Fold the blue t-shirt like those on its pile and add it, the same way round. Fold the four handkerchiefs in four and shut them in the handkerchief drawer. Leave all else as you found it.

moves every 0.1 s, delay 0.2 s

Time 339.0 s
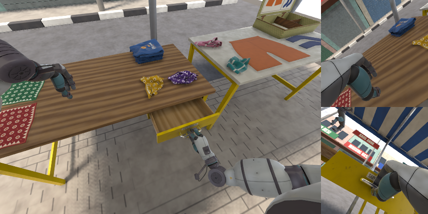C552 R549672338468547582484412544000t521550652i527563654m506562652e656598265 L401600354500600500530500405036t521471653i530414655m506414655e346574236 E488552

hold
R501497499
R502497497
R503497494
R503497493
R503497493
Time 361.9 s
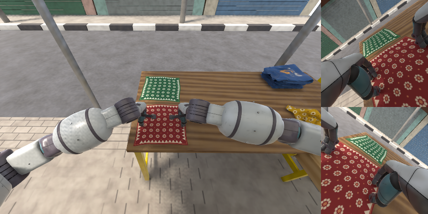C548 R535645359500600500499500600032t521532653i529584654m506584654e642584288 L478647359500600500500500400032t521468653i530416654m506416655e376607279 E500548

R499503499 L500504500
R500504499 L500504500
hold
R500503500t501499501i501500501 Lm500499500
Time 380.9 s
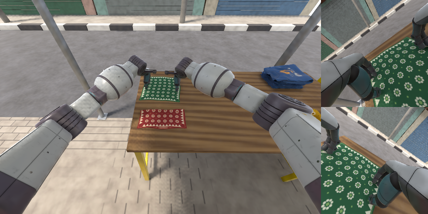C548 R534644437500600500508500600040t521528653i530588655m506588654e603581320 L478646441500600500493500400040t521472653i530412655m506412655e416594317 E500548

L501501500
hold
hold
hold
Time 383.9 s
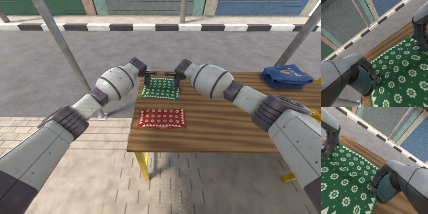C548 R534646437500600501508499600008t523548650i530574652m506578653e603582320 L479648442500600500493500400003t523448649i530428652m506423652e417595317 E500548

R500505500m500500501 Lt499506502m500500501
Rt500495501i500503501 Li500497501m500500501
Ri500503501 Lt500505502i500497501
Rt500495501m500501501 Lt500506502m500499501
Rt499494502i500504502 Lt500508502i500496501m500497501
R500505500t499494502m500502501 Lt500510502i500495501
Rt499494501 Lm500496501
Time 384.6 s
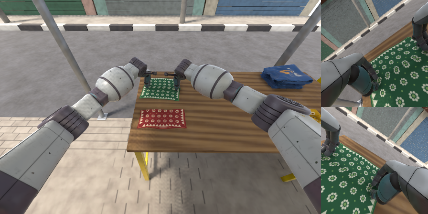C548 R534646437500600501508499600013t522543651i530575653m506578653e603582320 L479648442500600500493500400009t522454651i530426653m506424653e417595317 E500548

R501505501t500494501i500504501m500502501 L500505501t499510502i500495501
R501505501t500499501i500501501m500500501 Lt499505502i500499501m500500501
Rt500501500 L500505500t500501500m500500501
Rt501507498i500496499m500499499 Lt500495499i500503499m500501499
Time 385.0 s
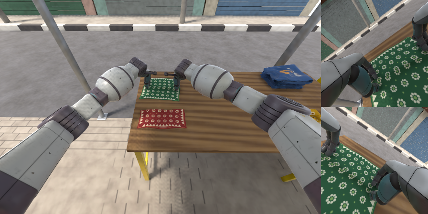C548 R534646437500600501508499600019t521538653i530577654m506579654e603582320 L479648442500600500493500400017t522459652i530422654m506421654e417595317 E500548

R501505500t501513497i500492498m500496499 Lt501490498i500507498m500503499
Rt501514496i500491497m500495498 Lt501488497i500508497m500504498
Rt501518494i500488496m500494498 Lt502483495i500511497m500506499
R500503500t501515494i500490496m500494498 Lt502482493i500510496m500506498
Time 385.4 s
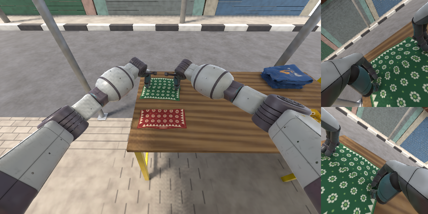C548 R534646437500600501508499600006t522547651i529571653m506576653e603582320 L479648442500600500493500400009t522455652i529426653m506424653e417595317 E500548

Rt501512496i500491497 L500503500t501485494i500510497m500505499
R500503500 Lt501487495i500510497m500505499
R500504500t502512496i499490497m500498500 L499503500
Rt502511496m500498500 L499504500m500503499
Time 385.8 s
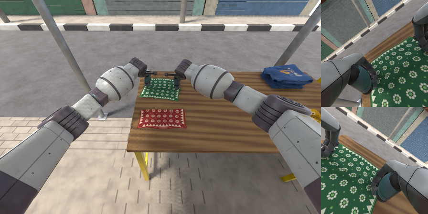C548 R534646436500600501508499600000t522555649i530568652m506569651e603582319 L479648441500600500493500400000t523443648i530431652m506429652e417595317 E500548

Rt502509497i499491497 Lt501492497
Rt502507498i500492498m500499501 L500505500t501494498i499507498m500502500
Rt502505498i500493498m500500501 Lt501496499i499506498m500501500
Rt502508497i500492497m500499500 Lt502493498i499508498m500502500
R500505500t503515494i500488495m500497499 Lt503487495i500512496m500503499
Rt503516494i500487495 Lt503486494m501504498
Lt503485494i500513495
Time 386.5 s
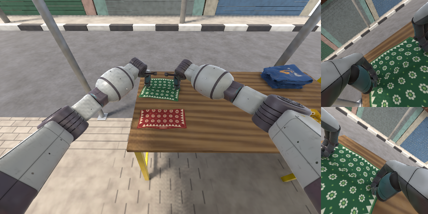C548 R534646437500600501508499600000t521554650i529567653m506567652e603582319 L479648442500600501493501400000t521444649i530432653m506432652e416595317 E500548

Rm500498499 Li499513495
Rt503516494i499486495m500497499 L500505500m500503499
R500504500
Rt503516493
R500505500t503517493i499485494m501497499 Lt503485494m500504499
hold
Li499514495
Ri499484494m500497499
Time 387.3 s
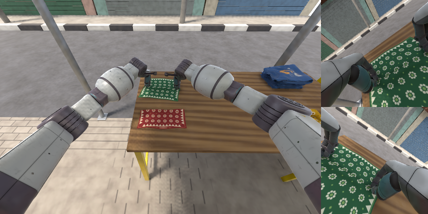C548 R534646436500600501508499600000t521556650i530567654m506565652e604582319 L479648441500600501493501400000t521443649i530432653m506434652e416595317 E500548

L499505500t503484493
R500505500t503518492 Li499515494m500504498
R500503501m500496498 L499503501
R501499501 L499499501
R501496502 L499496502499501500500
R500492503499499500500i500484493 L500492503
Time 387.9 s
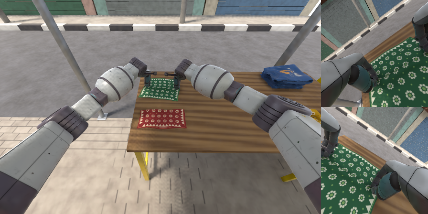C548 R534646436500600501508499600000t521555650i529566654m506564652e603582319 L479648441500600500493501400000t520443650i530432654m506435652e416595317 E500548

R499488504499499500500 L501488504
R500487504i499484493 L501487504
R501492503 L501492503
hold
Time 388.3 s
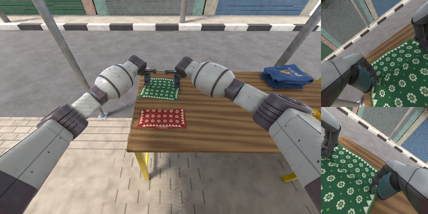C548 R534642437500600500507500600000t521555650i531566654m506564652e603581320 L479645442500600500492500400000t520442650i529432654m506436651e417594317 E500548

Lt501509504i500499501m500496503
Rt503515494i500487494m500498499 Lt501506504i500502501m500499503
Rt502508496i501491496m500500501 L500500500t501507503i500502500m500497502
R500499499t502503498i501495498m500503501 L500499499500501500500t501510501i500496500m500493501
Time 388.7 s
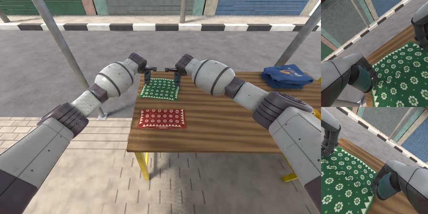C548 R534640438500600499507501600000t520555650i529566654m506564652e603580320 L479643443500600500492500400000t521443650i529431654m506435652e417593318 E500548

R499498498500501500500t501488501i500509501m500513502 L500498499500503500500t500512500i500490501m500490500
R499497497t500477502i501521502m500518501 L500498499500504500500t500513500i500488500m500488500
R498498497500501500500t500475502i501525502m500521501 L500497499500504500500t500512500i500489500m500489500
R498498497t499479502i500518501m500515501 L500497499500504500500t500512500i500490499m500489500
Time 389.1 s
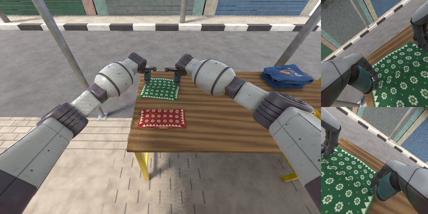C548 R534640437500600500508500600000t521553650i531567654m506568653e603580320 L479642443500600500490500400007t521455653i529428655m506428654e417593318 E500548

R498498497500501500500i499507500 L500497499500504500500i500492500m500492500
R499498498i499501499 L499498499500503500500
Rt501499500 L499500499
R500501499
